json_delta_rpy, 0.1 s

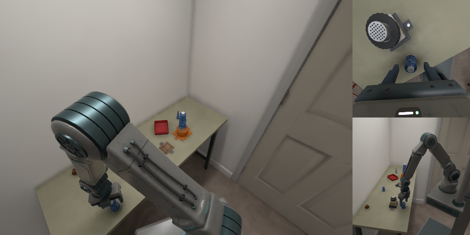R 328 316 56, 1 0 -100, 0 -100 0, 67. Base. Camera 3 125 788, 71 -23 -67, -31 -95 0

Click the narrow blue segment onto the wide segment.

{"arm": {"position": {"x": -0.1, "y": 0.1, "z": -6.2}, "grip": 0.50}}
